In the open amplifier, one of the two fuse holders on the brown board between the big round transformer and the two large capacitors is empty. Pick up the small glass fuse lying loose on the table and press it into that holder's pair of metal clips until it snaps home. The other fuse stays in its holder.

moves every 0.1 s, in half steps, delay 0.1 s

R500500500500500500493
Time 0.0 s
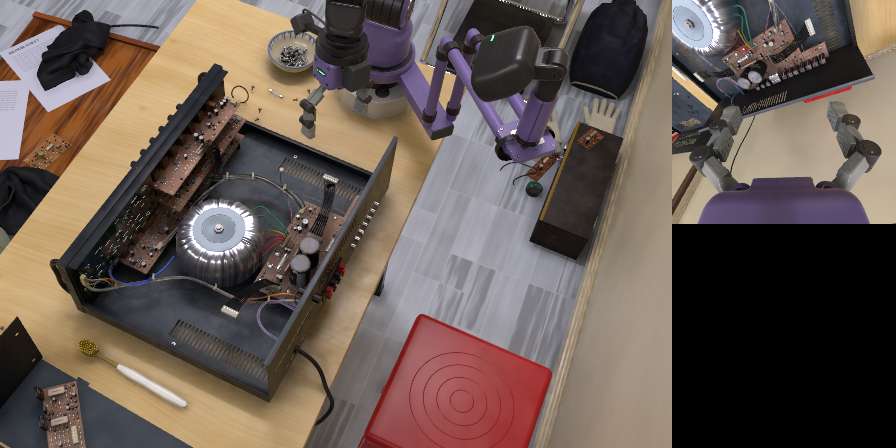C557 R507719431498598479578515561082

R499502502497496501500
R495504504494488501486
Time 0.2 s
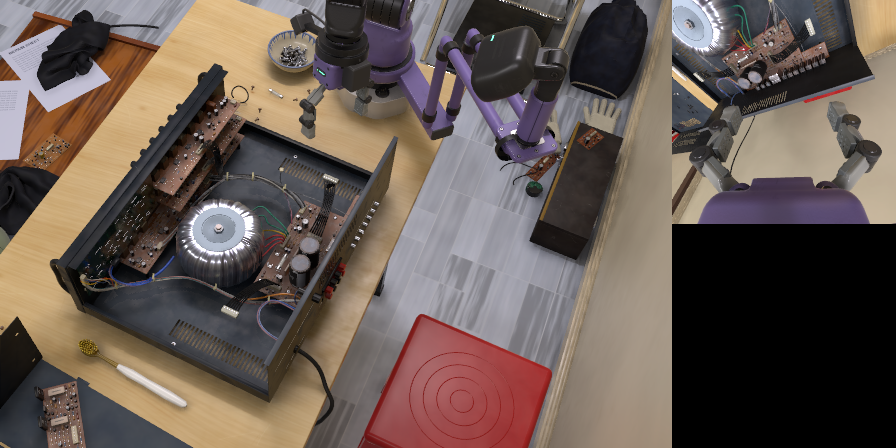C557 R507719431498598478578515561082

R490508513491474504500
R485514521485458505491
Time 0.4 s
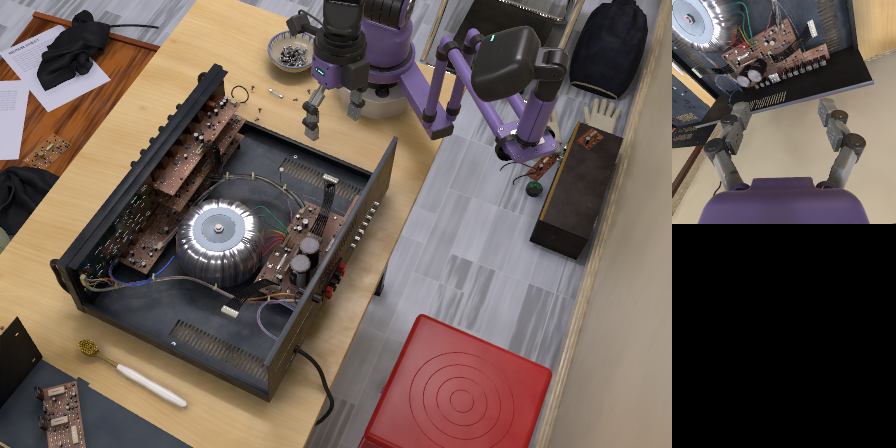C557 R506719432499597475573518566068

R480528540482438506500
R479542565481422505492
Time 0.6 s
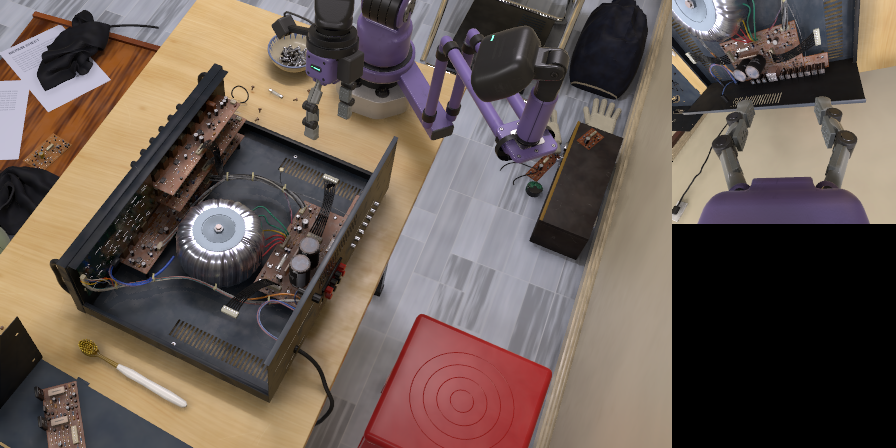C557 R504721435502595469559524577060

R480548582483416504500
R479548591488418504492
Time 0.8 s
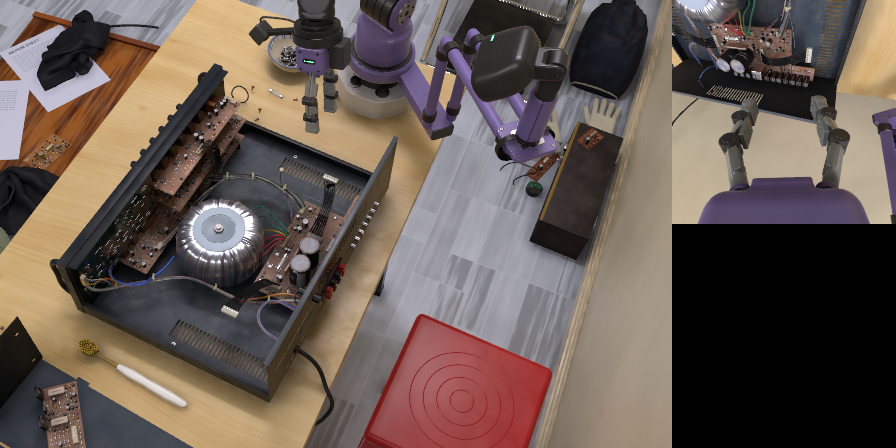C557 R502727443511593464532531590053

R476546593489420507500
R472544595486418508493
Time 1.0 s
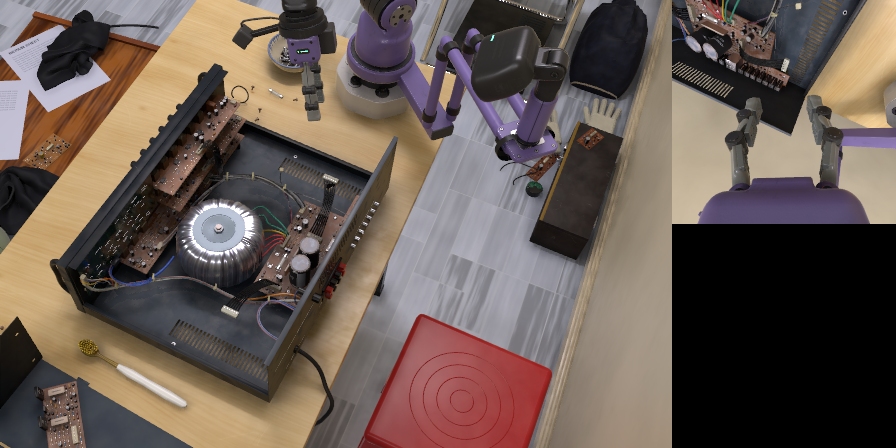C557 R500732453520591464502537593045

R470542594484414511500
R470540590479410515493
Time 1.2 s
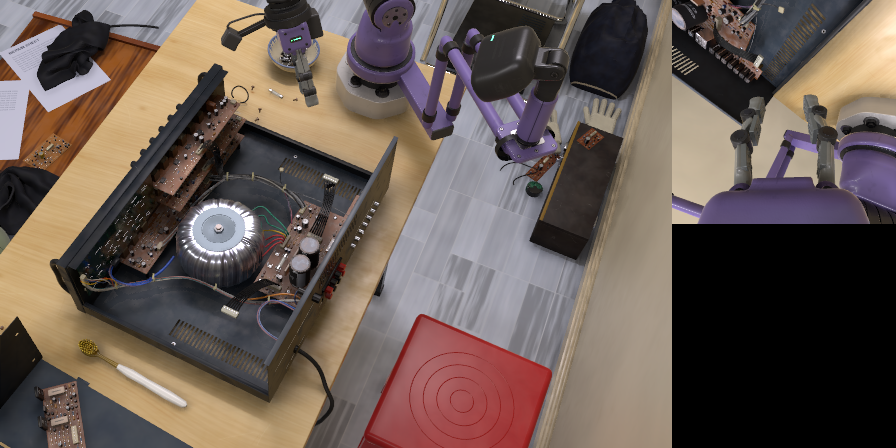C557 R496736464529589464472543586039

R473536582475410518500
R474534573471412520492
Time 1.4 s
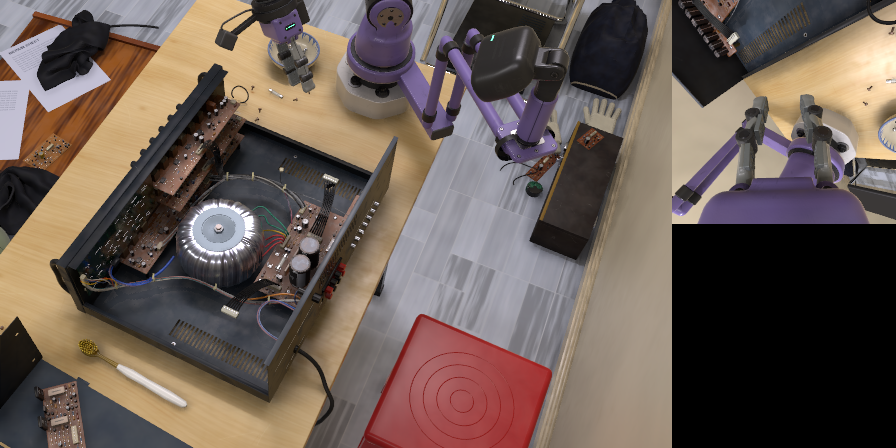C557 R493741473535587466443549566032

R473534566467414522500
R476536558465414526497
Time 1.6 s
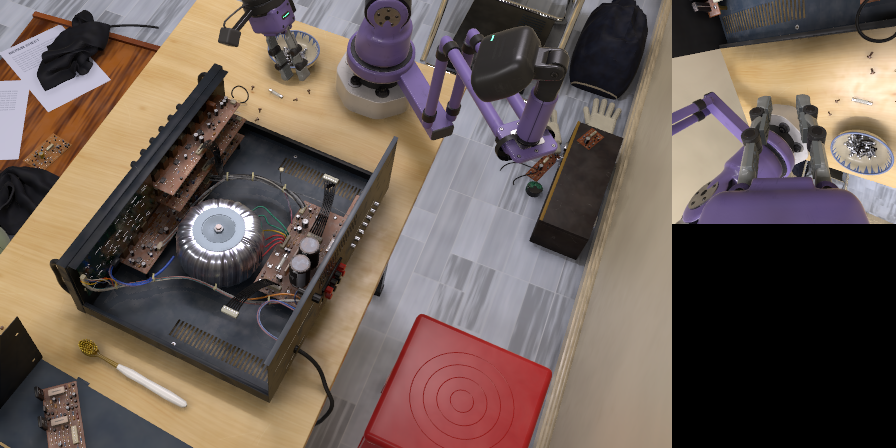C557 R490744481539586467422550537024

R476536551466414528500
R474536545467416531500
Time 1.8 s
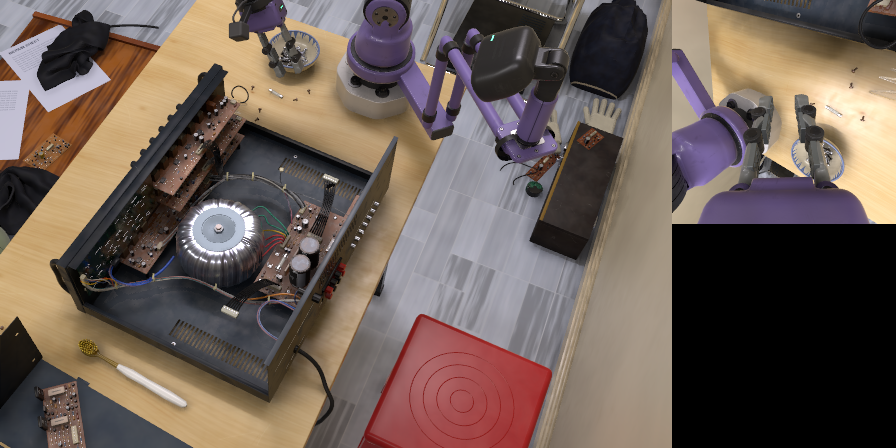C557 R488748487541585467410544502022

R473538540467416534500
R472542537469416535500
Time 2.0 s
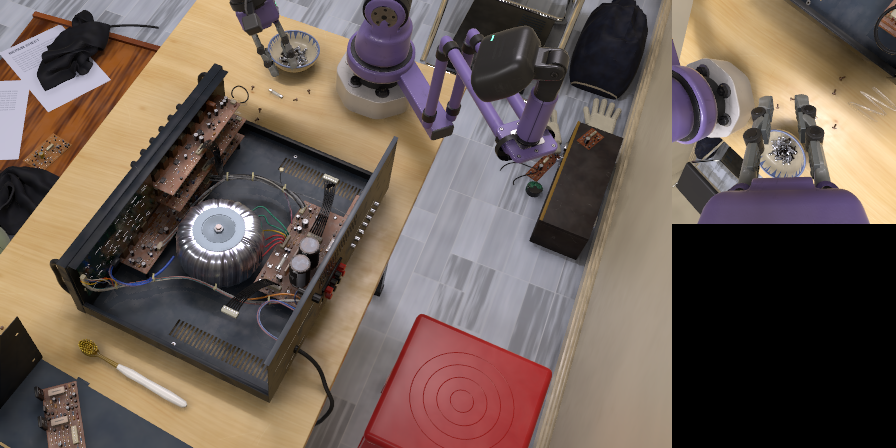C557 R485752492541585468411531468022

R474542531476424532500
R478536524483438527500
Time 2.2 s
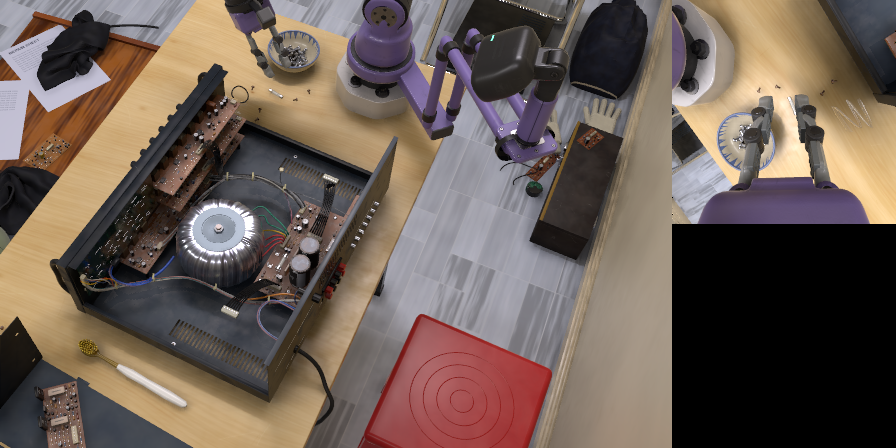C557 R482757495540587470423514438022

R485530517490456520500
R494524510497474512500
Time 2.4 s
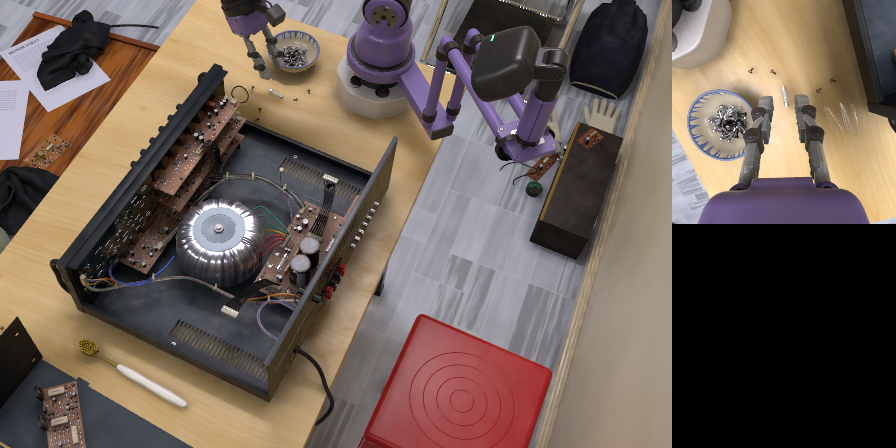C557 R480761498538588473436503423022

R498516503500488507500
R499506502501496503500
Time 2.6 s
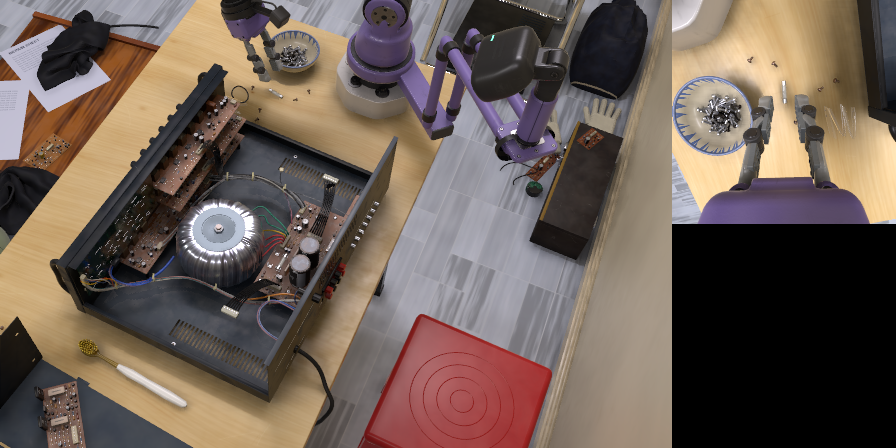C557 R480763498537590475442500418022

hold
hold
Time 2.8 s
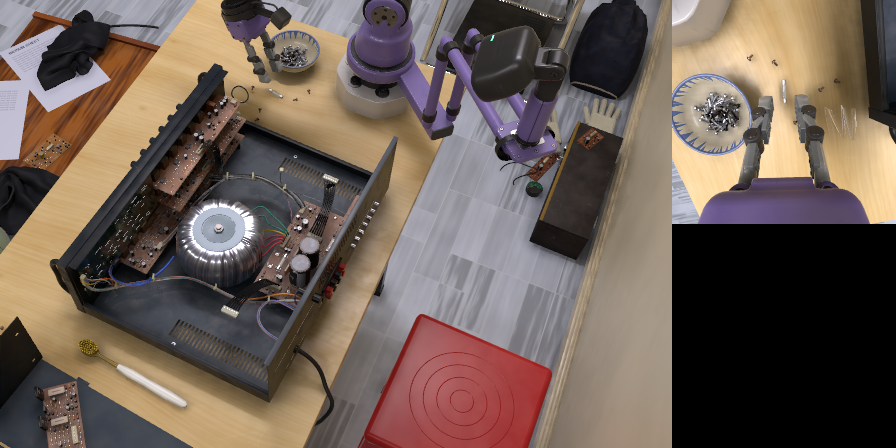C557 R480764498536590475443500418022

hold
R501504498
R502510497500500500497
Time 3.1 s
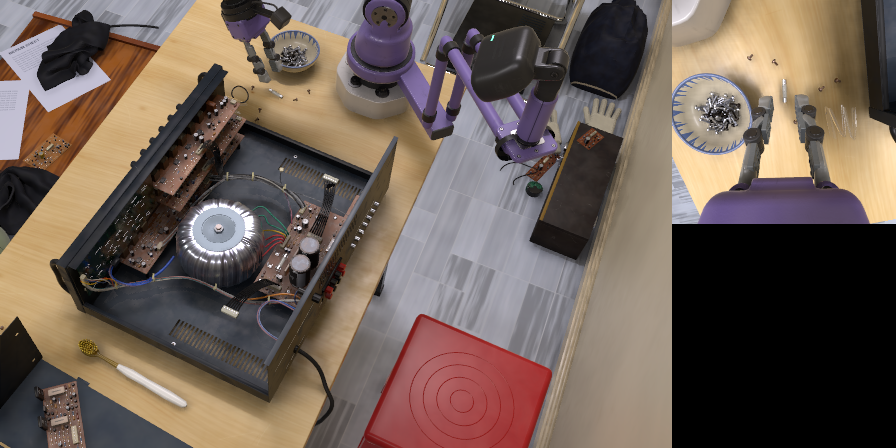C557 R480764498536590475443500418022

R506520494
R509528494500500500495
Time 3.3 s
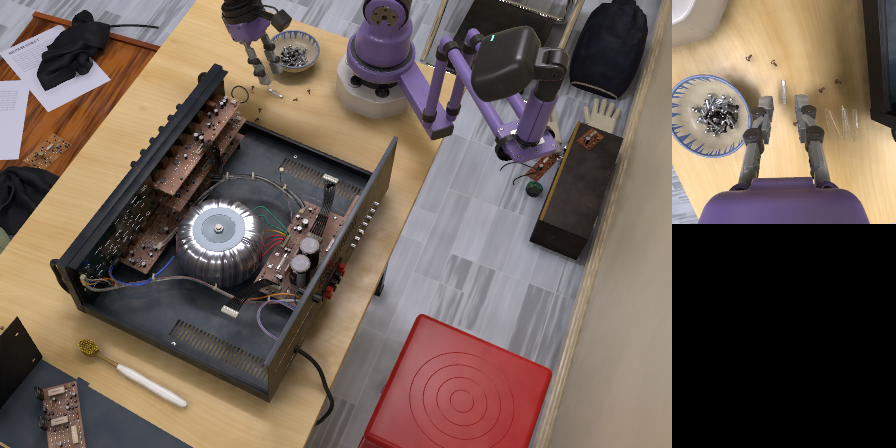C557 R480765498536590475443500418022

R509532494
R508530495
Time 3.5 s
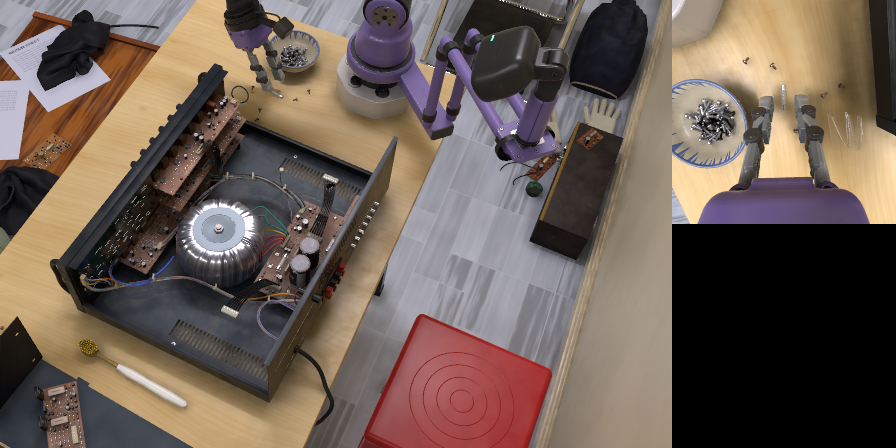C557 R481769497536590475443500418018

R507522497
R504514498
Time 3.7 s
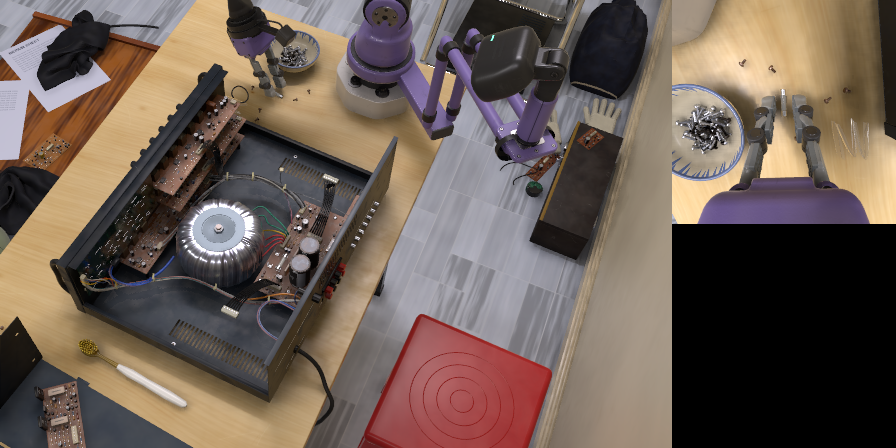C557 R482772497536590475443500418017

hold
hold
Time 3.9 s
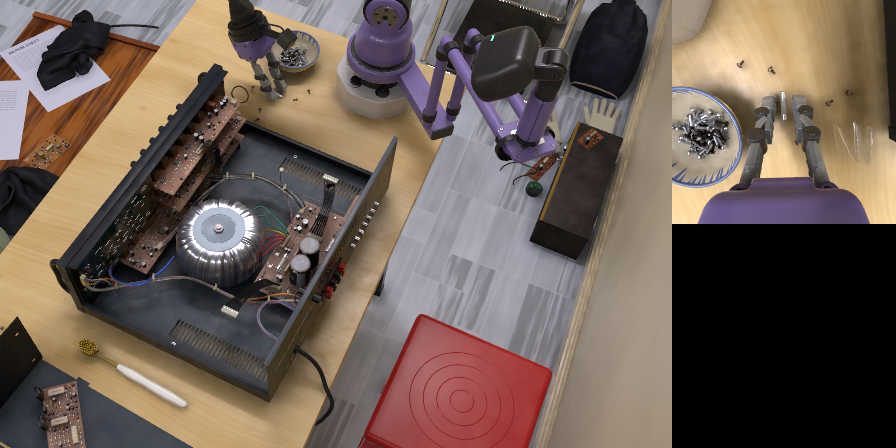C557 R482773496536590475443500418017

hold
R500500500500500500483
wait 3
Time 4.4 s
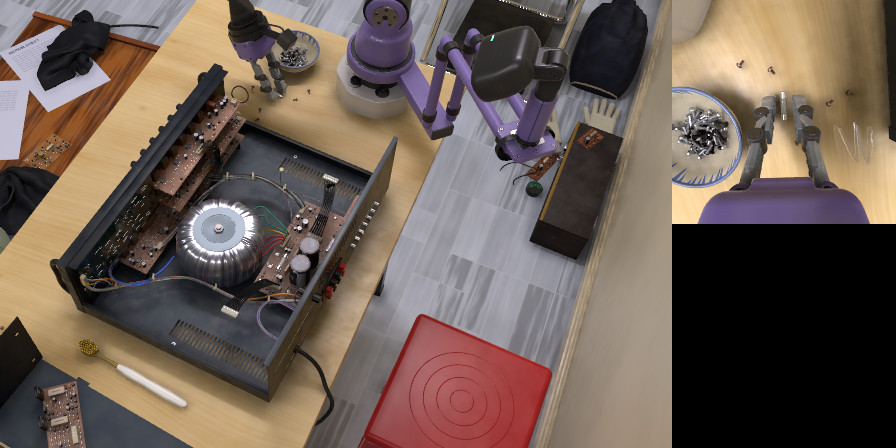C557 R482773496536590475443500418017

hold
hold
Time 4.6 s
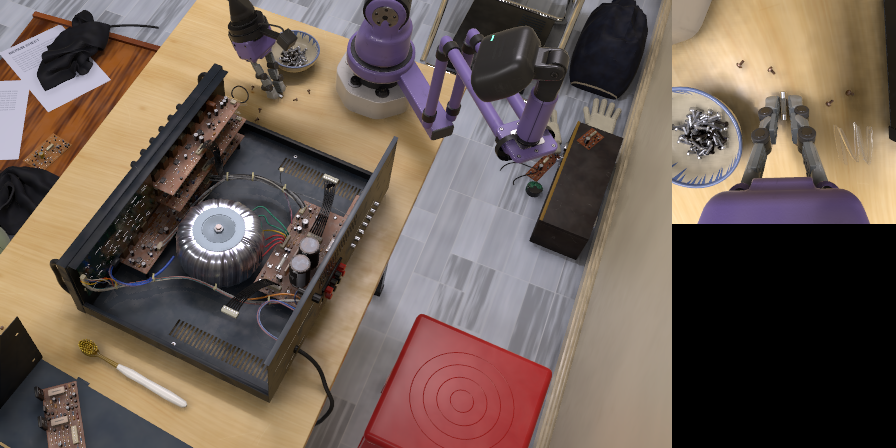C557 R482773496536590475443500418005

hold
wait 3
R500492500500502500500
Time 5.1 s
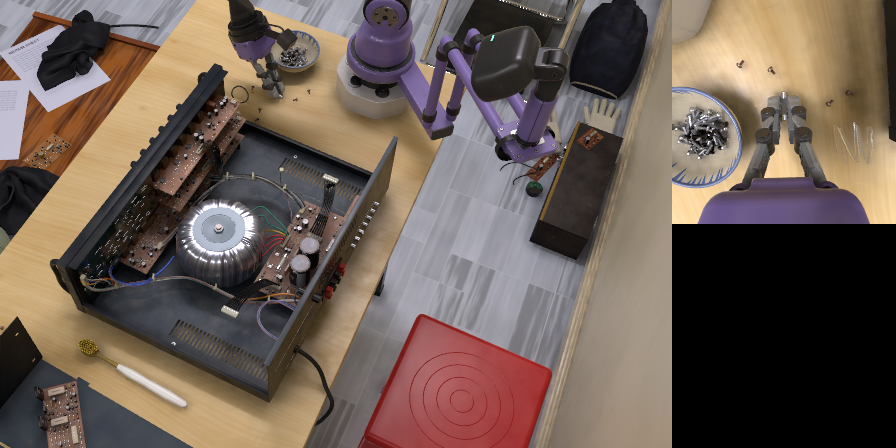C557 R482773496536590475443500418005

R502480497498504499500
R506464490498508496500
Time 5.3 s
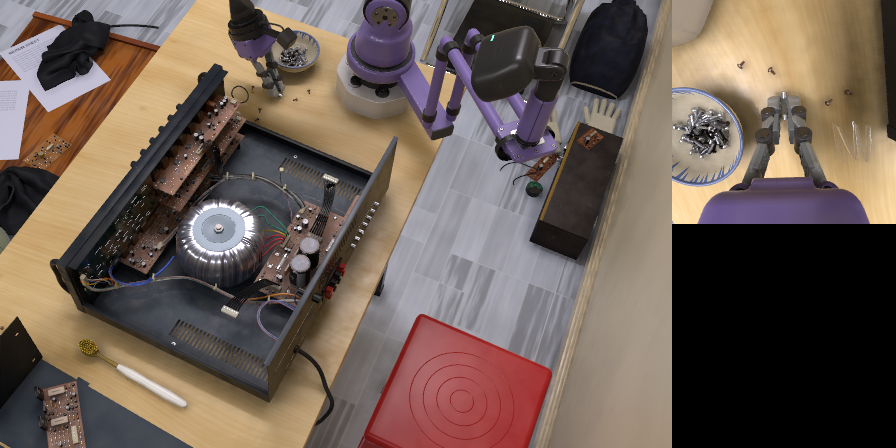C557 R483772496536590475442500418005

R513448482499516494500
R524432468500526493500
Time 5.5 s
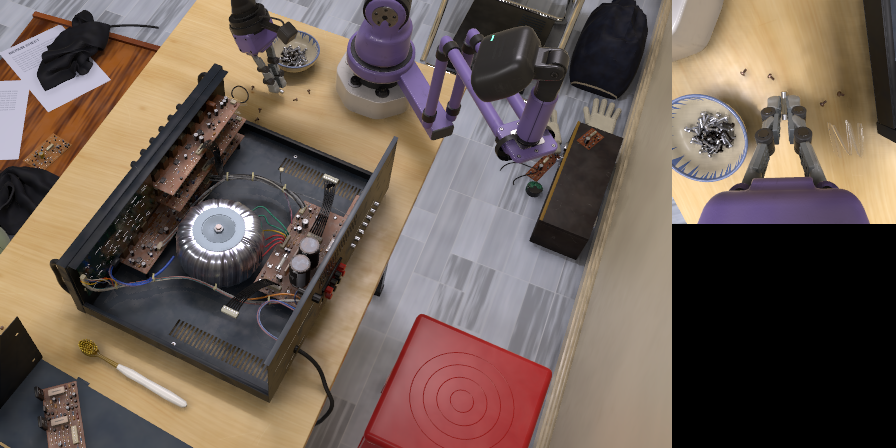C557 R483767495536589473439500421005

R534424453499534490500
R536428438502536489500
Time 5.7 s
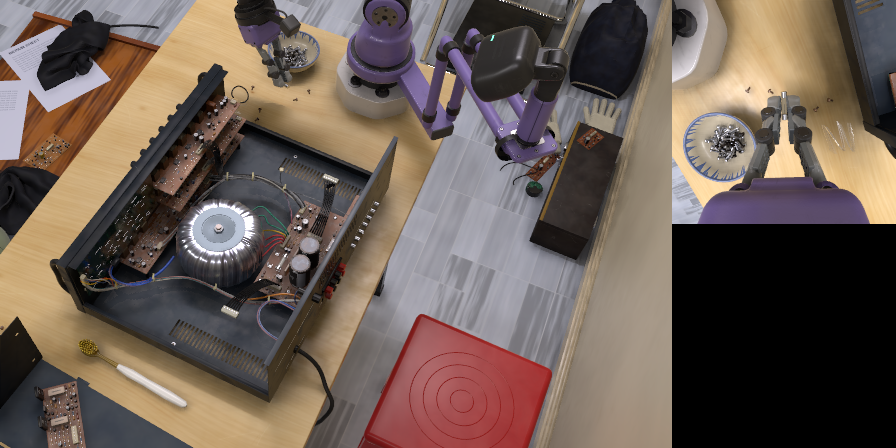C557 R486759491534589469430502428005

R533438427502538492500
R526454415501538494500
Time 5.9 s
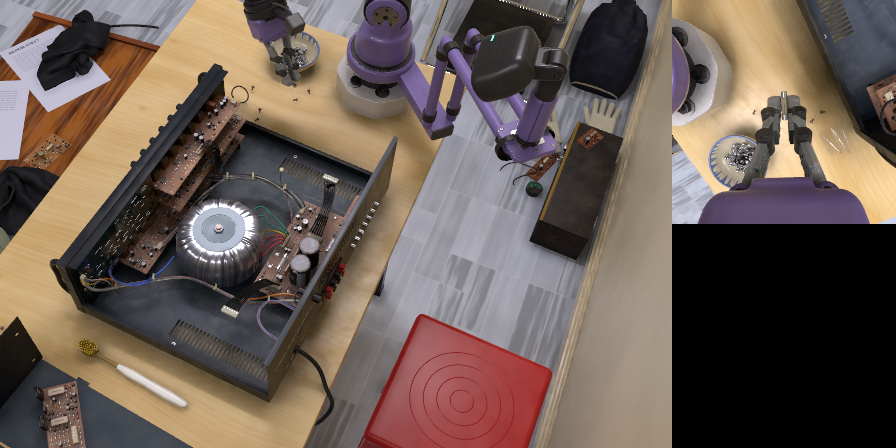C557 R490751483532588466421506439005

R517466404498538496500
R506476398495536497500
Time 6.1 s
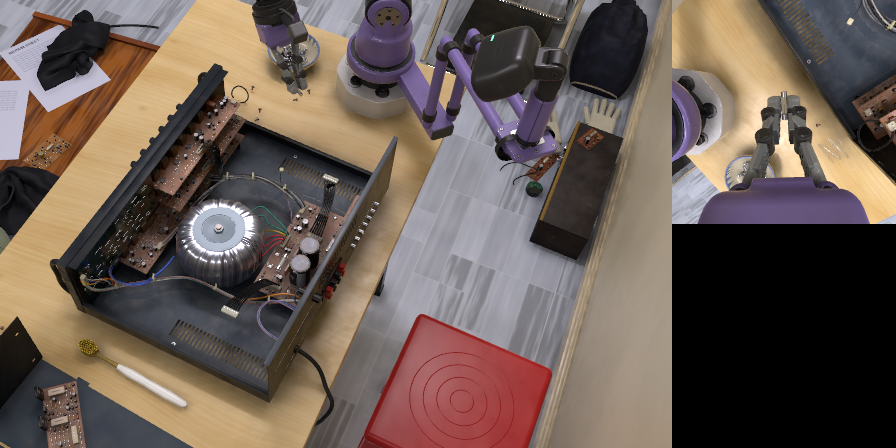C557 R493747474528589463413507451005

R497482397495534497500
R491486396496532500500
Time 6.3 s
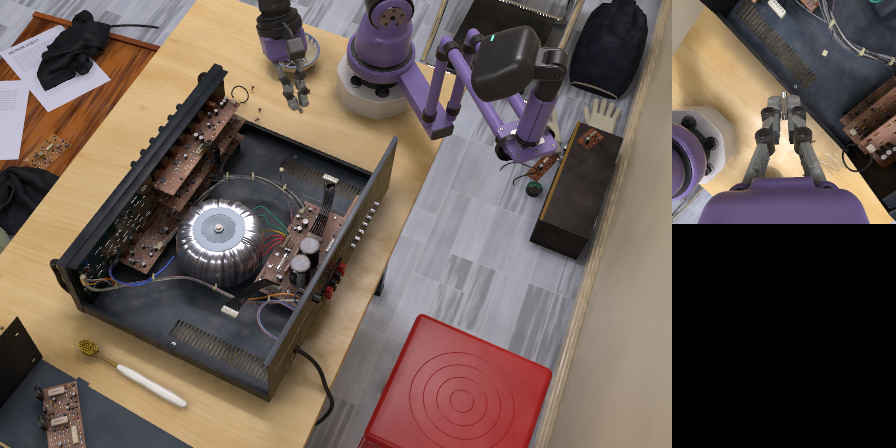C557 R493745463524588459408508463005

R487492396497532501500
R484496396498532503500
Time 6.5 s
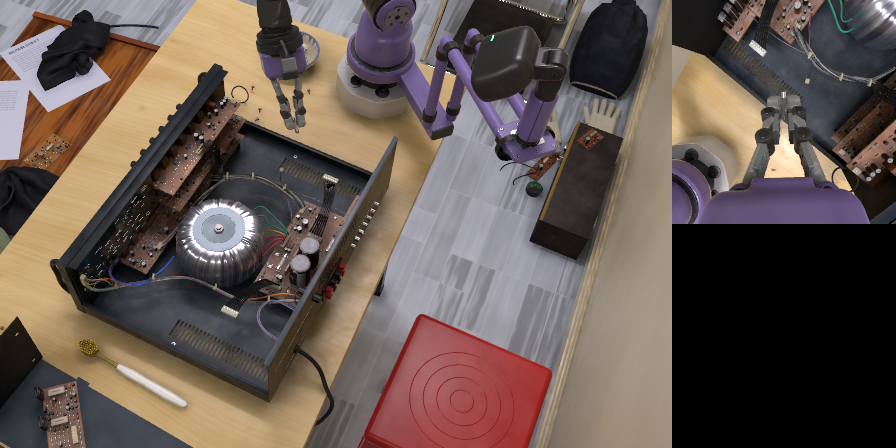C557 R492743451519588456404508474005

R484498396498534503500
R484500396500536504500
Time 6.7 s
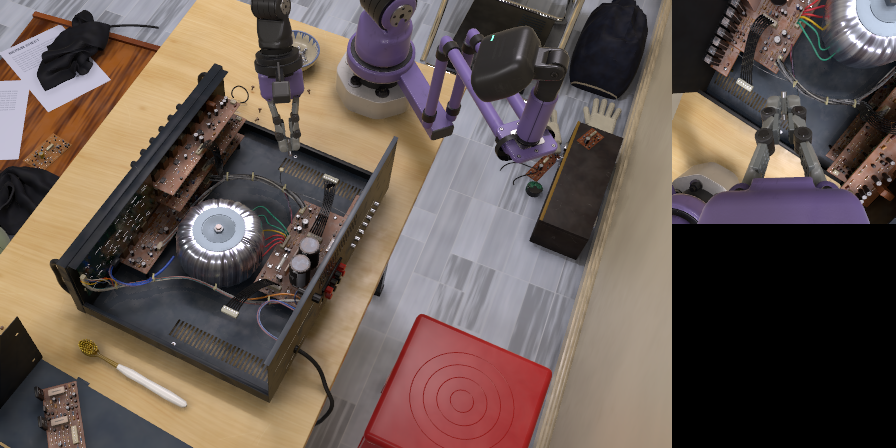C557 R490743440513588455401507486005

R486504397500536507500
R490506395500542507500
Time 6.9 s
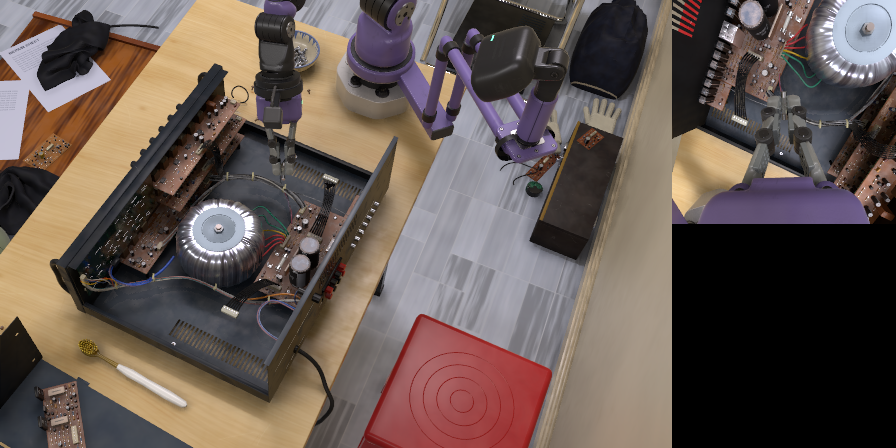C557 R488744428505589455400505499005

R492508399501546506500
R496512415501546506500
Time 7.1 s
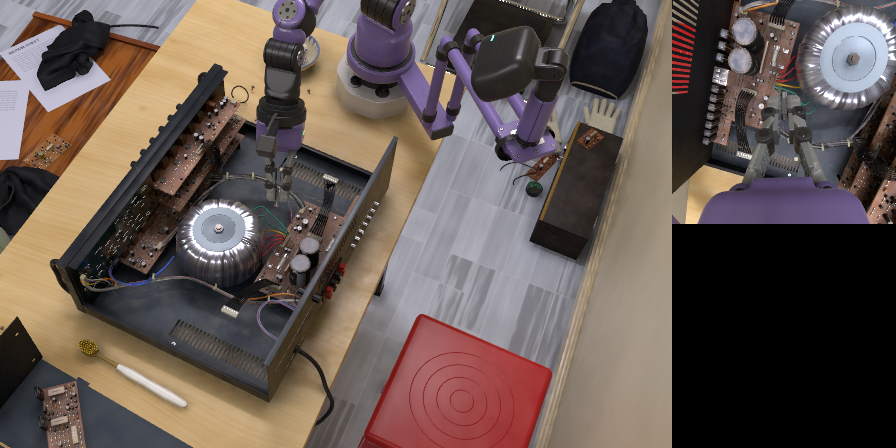C557 R487745417496590456401503516005

R499514436500542504500
R500516462501530503500
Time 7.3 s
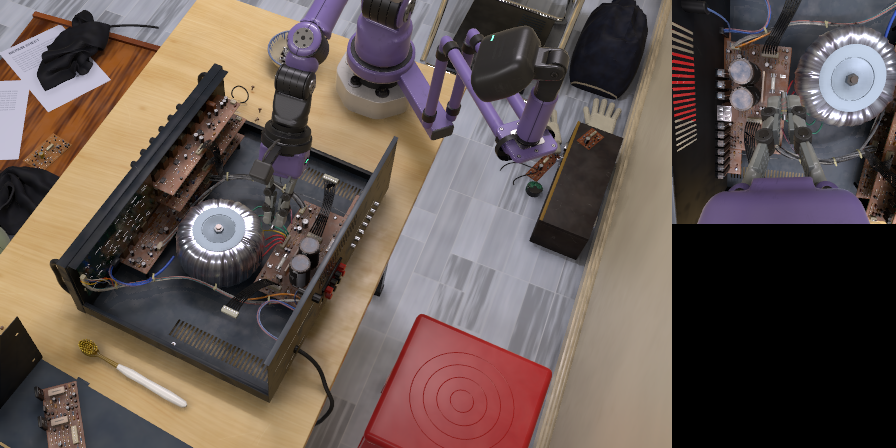C557 R487746409487590458405501532005

R499516483499516502500
R500508493499506502500
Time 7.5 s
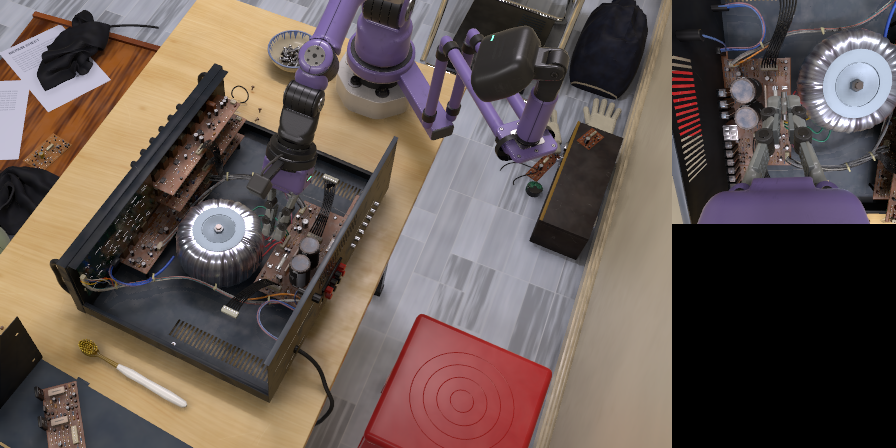C557 R487748405482590460409500541005

R499502497500502500500
hold
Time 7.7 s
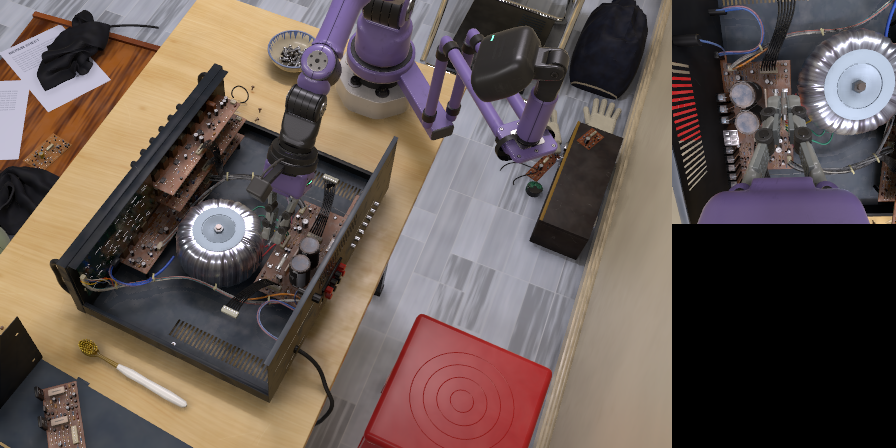C557 R487749405481590460409500543005

R500500500
hold
R500504500
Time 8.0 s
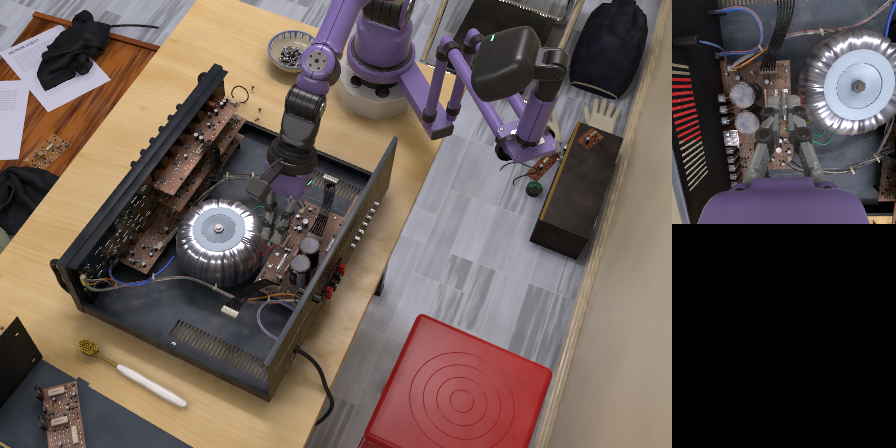C557 R487749405481590460410500543005

R498508499
R498514499500498500500
